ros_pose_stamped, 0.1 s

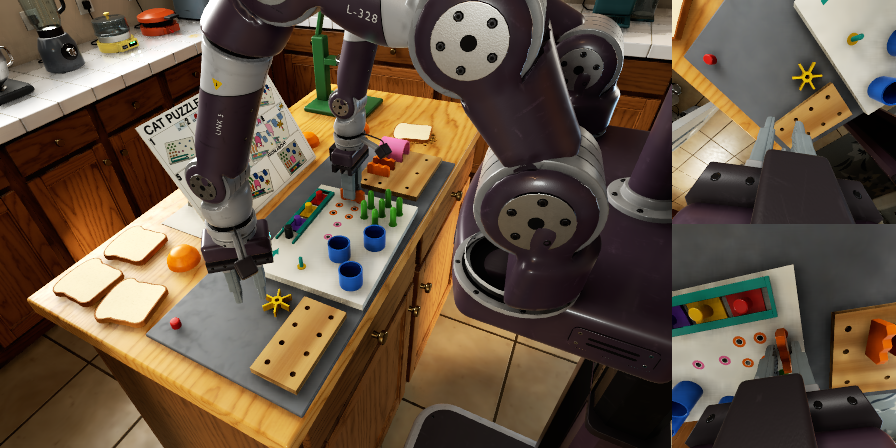R 459 -176 54, -1 0 -100, 4 -100 0, 22. L 430 234 129, 1 0 -100, -77 -64 0, 27. Base. Camera 56 564 640, 41 -66 -63, -87 -48 -6
right_pose: {position: {x: 0.4591, y: -0.1765, z: 0.0537}, orientation: {x: -1.000, y: -0.018, z: 0.003, w: 0.001}}
right_gripper: {position: 0.0218}
left_pose: {position: {x: 0.4300, y: 0.2341, z: 0.1285}, orientation: {x: 0.906, y: -0.424, z: 0.004, w: 0.001}}
left_gripper: {position: 0.0268}
base: {forward: 0.0000, left: 0.0000, turn_left: 0.000}

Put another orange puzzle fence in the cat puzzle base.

right_pose: {position: {x: 0.4586, y: -0.1807, z: 0.0796}, orientation: {x: -1.000, y: -0.018, z: 0.003, w: 0.001}}
left_pose: {position: {x: 0.4299, y: 0.2340, z: 0.1285}, orientation: {x: 0.906, y: -0.424, z: 0.004, w: 0.000}}
